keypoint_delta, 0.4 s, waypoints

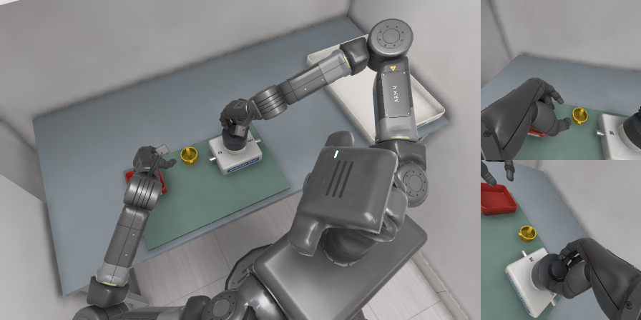R -19 811 557, 0 100 0, -80 0 60, 45, tips 15 17 124, 21 78 126, 4 76 126, -12 72 122, -28 74 110. L -218 786 445, 40 76 50, 78 0 -62, 19, tips 15 -23 124, 16 -70 125, 6 -43 75, -10 -40 66, -22 -39 60. Base. Camera 1825, 0 88 48, 100 0 0

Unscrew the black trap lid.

R500500501444500478553500521t500499500i500498500m500500500r500505500l500505500 L499501500504499498497499504t500500500i500500500m500500501r500499500l501500500 B500500500
